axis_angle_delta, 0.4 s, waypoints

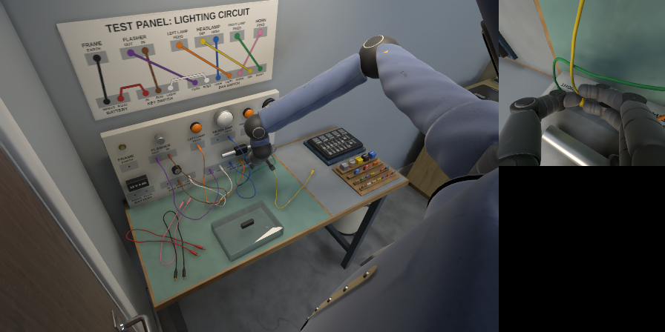R 833 -418 67, 50 -46 -74, 21 89 -42, 0, tips 0 -12 159, 15 3 159, -15 13 162. Base. Camera 110 247 912, 57 -47 -68, -62 -79 3

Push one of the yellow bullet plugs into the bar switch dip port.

position: 1.4 -0.1 0.1; rotation: -0.07 -0.46 -0.89 4.1; gripper: 0.0; thumb: 0.0 2.5 -1.9; index: 0.0 -1.6 -1.1; middle: 0.0 -2.5 -1.5
base: 0.0 0.0 0.0
